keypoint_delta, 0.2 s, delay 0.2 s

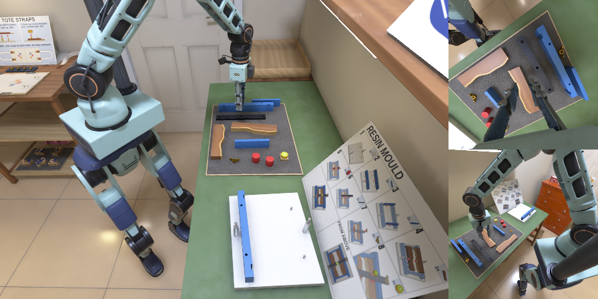R 44 578 869, 0 100 -1, 32 0 95, 29. Base. Camera 709, -3 70 72, 100 4 0

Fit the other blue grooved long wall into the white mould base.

R502508596513500498490499503
